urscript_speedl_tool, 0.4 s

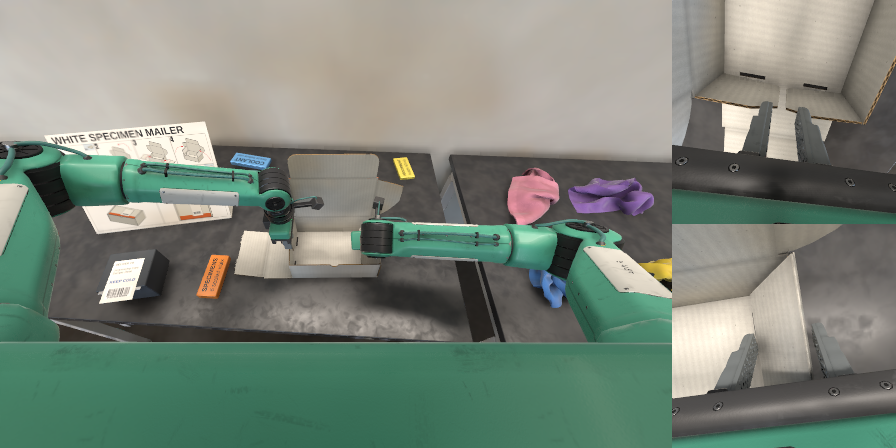R 101 655 395, 6 87 49, 100 -7 1, 54. L -132 616 374, 1 100 0, 1 0 -100, 24. Base. Head 0 55. Camera 1498, 0 82 57, 100 0 0

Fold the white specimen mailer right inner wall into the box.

speedl(in_tool([-0.004, 0.026, 0.006, -0.04, -0.01, -0.03]), a=5) # right
rq_move(164) # right
speedl(in_tool([0.000, 0.000, 0.000, 0.00, 0.00, 0.00]), a=5) # left
rq_move(196) # left
set_base([0.000, 0.000, 0.002])
set_head([0.00, 0.00])
